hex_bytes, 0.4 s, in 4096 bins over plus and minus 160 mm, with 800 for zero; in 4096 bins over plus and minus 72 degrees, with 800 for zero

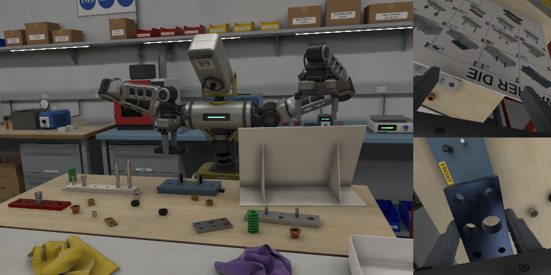R -152 298 1342, -1 100 -1, -34 -1 -94, 59. L 360 172 1184, 0 100 0, 100 0 8, 110. Base. Camera 467, -1 19 98, 100 4 0

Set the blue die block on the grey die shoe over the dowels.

ADF746B017FC7FE7738E7800800800800800800000800800800
